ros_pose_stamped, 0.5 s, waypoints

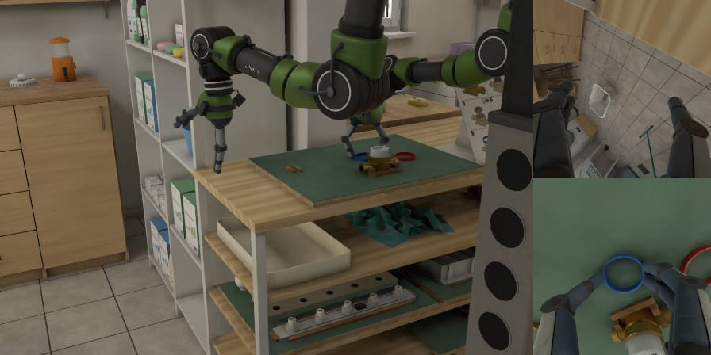R 570 -115 891, 0 0 -100, -47 -88 0, 52, tips 0 -34 145, 12 36 146, -12 36 146. L 515 385 1011, 53 19 -83, -78 -26 -56, 126, tips 0 75 145, 12 -74 147, -12 -74 147. Base. Camera -651 786 1360, 85 -41 -34, -45 -89 -3
right_pose: {position: {x: 0.5697, y: -0.1152, z: 0.8913}, orientation: {x: 0.970, y: -0.244, z: 0.001, w: 0.002}}
right_gripper: {position: 0.0524}
right_thumb: {thumb_x: 0.0000, thumb_y: -0.0337, thumb_z: 0.1450}
right_index: {index_x: 0.0115, index_y: 0.0358, index_z: 0.1461}
right_middle: {middle_x: -0.0115, middle_y: 0.0359, middle_z: 0.1462}
left_pose: {position: {x: 0.5149, y: 0.3854, z: 1.0105}, orientation: {x: -0.775, y: 0.558, z: -0.166, w: 0.245}}
left_gripper: {position: 0.1261}
left_thumb: {thumb_x: 0.0000, thumb_y: 0.0752, thumb_z: 0.1454}
left_index: {index_x: 0.0115, index_y: -0.0741, index_z: 0.1465}
left_middle: {middle_x: -0.0115, middle_y: -0.0741, middle_z: 0.1465}
base: {forward: 0.0000, left: 0.0000, turn_left: 0.000}

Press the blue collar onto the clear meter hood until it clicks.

right_pose: {position: {x: 0.5666, y: -0.1142, z: 0.9258}, orientation: {x: 0.969, y: -0.248, z: -0.002, w: 0.000}}
right_gripper: {position: 0.0377}
right_thumb: {thumb_x: 0.0000, thumb_y: -0.0209, thumb_z: 0.1429}
right_index: {index_x: 0.0115, index_y: 0.0269, index_z: 0.1446}
right_middle: {middle_x: -0.0115, middle_y: 0.0221, middle_z: 0.1442}
left_pose: {position: {x: 0.5148, y: 0.3851, z: 1.0107}, orientation: {x: -0.774, y: 0.562, z: -0.163, w: 0.243}}
base: {forward: -0.0004, left: 0.0007, turn_left: 0.000}
